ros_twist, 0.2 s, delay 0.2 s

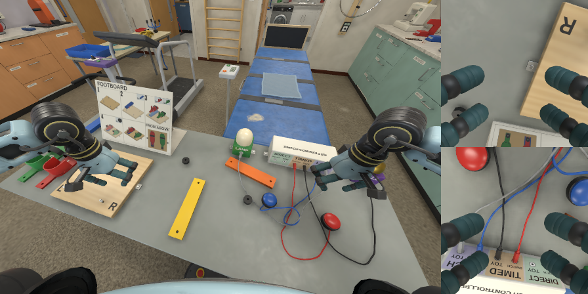R 346 -318 181, 0 0 -100, 1 100 0, 43, tips 19 -30 114, 19 30 114, -19 30 114, -19 -30 114. L 342 321 181, 0 0 -100, -1 100 0, 44, tips 19 30 114, 19 -30 114, -19 -30 114, -19 30 114. Base. Camera 130 2 586, 66 2 -75, 3 -100 0

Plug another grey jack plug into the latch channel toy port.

finished: true
